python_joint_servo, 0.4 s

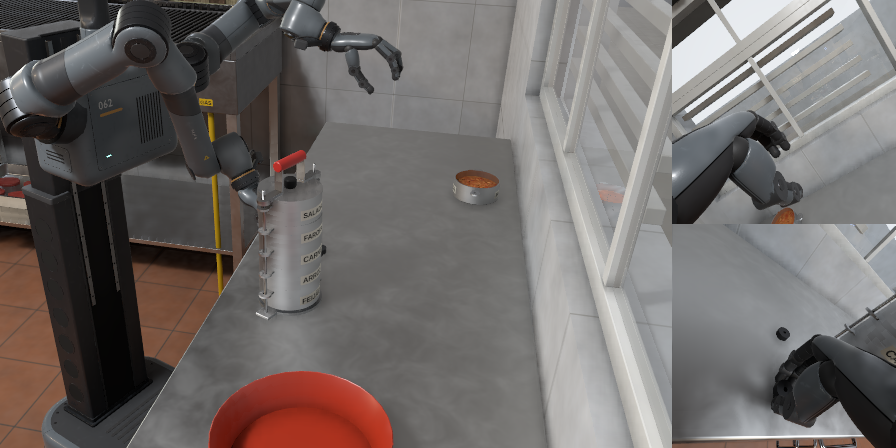R joints 130 12 -125 122 62 -50 149, 426 104 17, 0 0 -100, 100 -4 0, 18, tips 15 29 123, 25 63 124, 6 64 124, -13 40 60. L joints 75 112 -50 123 -119 61 -110, 558 329 359, 54 12 -83, -77 -33 -55, 47, tips 17 -15 124, 26 -78 125, 6 -79 125, -15 -79 121. Torso joints 671. Base. Camera 1217 -935 764, -45 75 -47, 85 53 3
right.servo_j([2.275, 0.215, -2.174, 2.124, 1.079, -0.881, 2.597])
right.gripper.move(0.018)
right.move_thumb(0.015, 0.029, 0.123)
right.move_index(0.025, 0.063, 0.124)
right.move_middle(0.006, 0.064, 0.124)
right.move_ring(-0.013, 0.040, 0.060)
left.servo_j([1.316, 1.956, -0.864, 2.147, -2.085, 1.071, -1.920])
left.gripper.move(0.047)
left.move_thumb(0.017, -0.015, 0.124)
left.move_index(0.026, -0.078, 0.125)
left.move_middle(0.006, -0.079, 0.125)
left.move_ring(-0.015, -0.079, 0.121)
torso.move(0.671)
base.move(0.000, 0.000, 0.000)

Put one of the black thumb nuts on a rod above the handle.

right.servo_j([2.302, 0.247, -2.157, 2.146, 1.108, -0.882, 2.569])
right.gripper.move(0.003)
right.move_thumb(0.020, 0.053, 0.114)
right.move_index(0.024, 0.048, 0.120)
right.move_middle(0.006, 0.052, 0.119)
right.move_ring(-0.013, 0.041, 0.057)
left.servo_j([1.316, 1.957, -0.864, 2.149, -2.084, 1.071, -1.920])
